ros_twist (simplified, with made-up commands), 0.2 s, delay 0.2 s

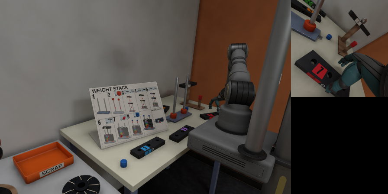R 320 -431 56, 0 0 -100, 88 -47 0, 69, tips 13 -2 105, 18 80 106, 3 80 106. Base. Camera -167 838 515, 64 -71 -30, -73 -68 5

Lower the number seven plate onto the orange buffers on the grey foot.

twist: {linear: {x: -0.006, y: 0.001, z: -0.070}, angular: {x: 0.00, y: 0.00, z: 0.00}}
gripper: {position: 0.069}
thumb: {thumb_x: 0.000, thumb_y: 0.000, thumb_z: 0.000}
index: {index_x: 0.000, index_y: 0.000, index_z: 0.000}
middle: {middle_x: 0.000, middle_y: 0.000, middle_z: 0.000}
cmd_vel: {linear: {x: 0.000, y: 0.000}, angular: {z: 0.00}}
